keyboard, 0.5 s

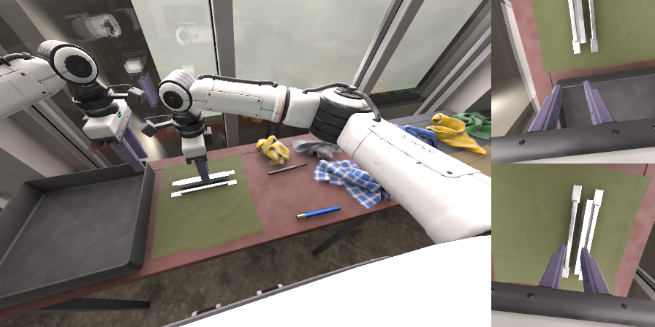R -127 405 314, 0 100 0, -25 0 97, 28. L -311 359 326, 1 100 0, 25 0 -97, 41. Base. Head -14 49. Camera 1277, 0 75 66, 100 0 0

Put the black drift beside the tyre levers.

R> d63 r13 w13 q1
